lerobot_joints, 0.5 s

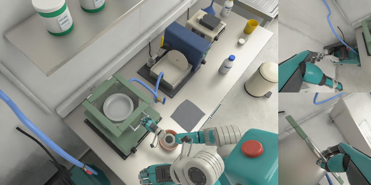R joints -15 15 3 97 -87 -41 105, 318 -319 238, 62 -53 -58, 44 -38 82, 4, tips 10 24 83, 14 38 83, 3 38 83, -8 38 81, -18 39 72. L joints 133 -1 -64 61 81 -115 61, 299 -36 662, 0 0 -100, -100 0 0, 63, tips 10 8 81, 14 -69 82, 3 -70 83, -8 -70 80, -19 -69 68. Torso joints 612. Camera 347 14 1209, -3 -46 -89, -100 5 0
{"right_j1.pos": -14.8, "right_j2.pos": 15.1, "right_j3.pos": 2.8, "right_j4.pos": 97.1, "right_j5.pos": -86.7, "right_j6.pos": -41.2, "right_j7.pos": 104.6, "right_grip.pos": 7, "right_thumb_x.pos": 9.9, "right_thumb_y.pos": 23.6, "right_thumb_z.pos": 82.6, "right_index_x.pos": 13.8, "right_index_y.pos": 38.3, "right_index_z.pos": 82.9, "right_middle_x.pos": 2.7, "right_middle_y.pos": 37.5, "right_middle_z.pos": 83.1, "right_ring_x.pos": -8.3, "right_ring_y.pos": 37.7, "right_ring_z.pos": 80.6, "right_little_x.pos": -18.3, "right_little_y.pos": 39.0, "right_little_z.pos": 72.1, "left_j1.pos": 132.7, "left_j2.pos": -0.8, "left_j3.pos": -63.6, "left_j4.pos": 61.2, "left_j5.pos": 81.2, "left_j6.pos": -115.4, "left_j7.pos": 61.4, "left_grip.pos": 100, "left_thumb_x.pos": 9.9, "left_thumb_y.pos": 7.6, "left_thumb_z.pos": 81.3, "left_index_x.pos": 13.9, "left_index_y.pos": -69.4, "left_index_z.pos": 82.1, "left_middle_x.pos": 2.6, "left_middle_y.pos": -69.7, "left_middle_z.pos": 82.7, "left_ring_x.pos": -8.3, "left_ring_y.pos": -70.2, "left_ring_z.pos": 80.2, "left_little_x.pos": -18.6, "left_little_y.pos": -68.7, "left_little_z.pos": 67.6, "t1.pos": 612.2}

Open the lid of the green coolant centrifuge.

{"right_j1.pos": -16.3, "right_j2.pos": 15.0, "right_j3.pos": 6.4, "right_j4.pos": 110.1, "right_j5.pos": -75.1, "right_j6.pos": -40.1, "right_j7.pos": 88.5, "right_grip.pos": 1, "right_thumb_x.pos": 11.6, "right_thumb_y.pos": 41.5, "right_thumb_z.pos": 75.9, "right_index_x.pos": 12.9, "right_index_y.pos": 28.8, "right_index_z.pos": 80.1, "right_middle_x.pos": 2.6, "right_middle_y.pos": 31.3, "right_middle_z.pos": 81.2, "right_ring_x.pos": -7.4, "right_ring_y.pos": 30.6, "right_ring_z.pos": 79.8, "right_little_x.pos": -18.6, "right_little_y.pos": 36.3, "right_little_z.pos": 72.3, "left_j1.pos": 132.7, "left_j2.pos": -0.7, "left_j3.pos": -63.6, "left_j4.pos": 61.5, "left_j5.pos": 81.3, "left_j6.pos": -115.5, "left_j7.pos": 61.5, "left_grip.pos": 100, "left_thumb_x.pos": 9.9, "left_thumb_y.pos": 7.6, "left_thumb_z.pos": 81.3, "left_index_x.pos": 13.9, "left_index_y.pos": -69.4, "left_index_z.pos": 82.1, "left_middle_x.pos": 2.6, "left_middle_y.pos": -69.7, "left_middle_z.pos": 82.7, "left_ring_x.pos": -8.3, "left_ring_y.pos": -70.2, "left_ring_z.pos": 80.2, "left_little_x.pos": -18.6, "left_little_y.pos": -68.7, "left_little_z.pos": 67.6, "t1.pos": 612.3}
